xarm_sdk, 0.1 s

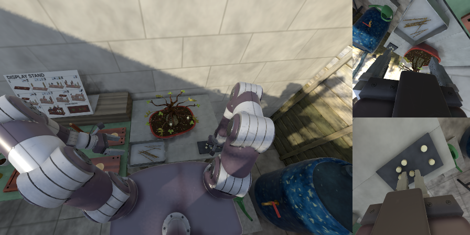R 294 -301 53, 11 -5 -99, -43 -90 0, 19. L 311 254 226, 8 -64 -77, 89 39 -23, 94. Base. Camera 12 -11 882, 55 -8 -83, -15 -99 0
right.set_servo_cartesian([294.2, -301.0, 52.9, -179.9, -6.6, -25.4])
right.set_gripper_position(169)
left.set_servo_cartesian([311.5, 253.6, 225.9, -163.5, 36.8, 123.7])
left.set_gripper_position(849)
base.move(0.0, 0.0, 0.0)

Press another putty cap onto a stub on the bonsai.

right.set_servo_cartesian([293.5, -300.5, 39.3, -179.9, -6.6, -25.4])
left.set_servo_cartesian([311.2, 253.7, 226.0, -163.5, 36.8, 123.7])
left.set_gripper_position(850)
